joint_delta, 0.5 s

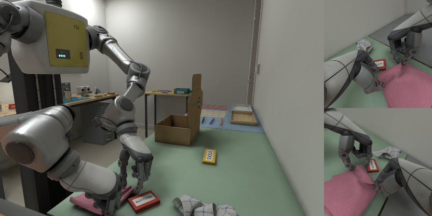R joints 8 33 -6 97 52 -65 -5, 584 -359 21, -8 24 -97, 95 32 0, 0, tips 17 42 133, 18 57 134, 7 48 68, -11 46 60. L joints 61 -2 -93 64 22 -48 99, 589 -267 25, -7 -25 -97, -96 26 0, 21, tips 14 -25 134, 16 -77 135, 7 -47 80, -11 -43 71. Torso joints 812. Base. Camera 851 -684 344, -36 91 -19, 93 37 0

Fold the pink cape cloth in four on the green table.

Rt505539478i508463477m500500500r500499501 L509512511537504473499500t500500500i500501500m500500500r500500500 B500500500
